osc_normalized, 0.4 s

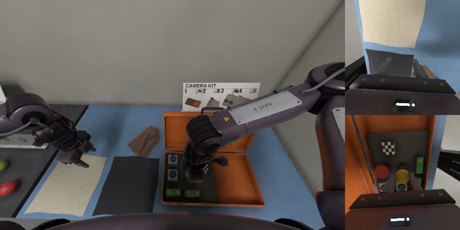R 290 -74 119, 0 0 -100, -100 0 0, 39. L 343 350 152, 0 0 -100, 100 -1 0, 59. Base. Head 0 49. Camera 133 2 660, 66 0 -75, 0 -100 0

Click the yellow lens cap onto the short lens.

[-0.001, -0.002, -0.050, 0.000, 0.000, 0.000, 0.47, 0.000, 0.000, 0.000, 0.000, 0.000, 0.000, -0.07, 0.000, 0.000, 0.000, 0.000, 0.000]
